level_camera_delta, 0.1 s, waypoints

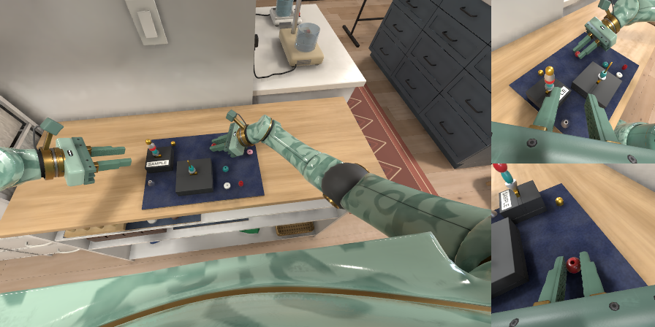R -108 596 436, -82 55 14, 16 -2 99, 20. L -319 451 294, 65 58 49, 60 1 -80, 34. Base. Camera 621, 0 86 52, 100 0 0

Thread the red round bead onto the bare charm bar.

R500496500501499500497 L499499501500500500500 B500500500
